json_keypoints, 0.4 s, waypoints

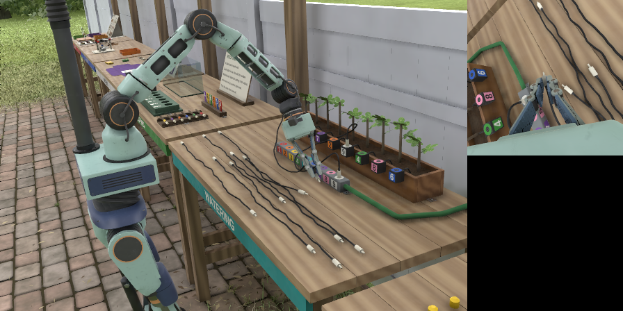R 587 -204 951, 8 -51 -86, -94 24 -23, 10. Base. Camera -160 -1485 1595, 32 87 -36, 92 -38 -9
{"arm": {"points": [577.8, -143.6, 1054.2, 601.3, -208.1, 954.7, 572.7, -200.8, 947.8]}, "base": [0.0, 0.0, 0.000]}

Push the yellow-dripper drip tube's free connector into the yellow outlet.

{"arm": {"points": [569.7, -87.9, 1118.7, 600.3, -130.2, 1010.2, 584.5, -119.1, 1003.4]}}
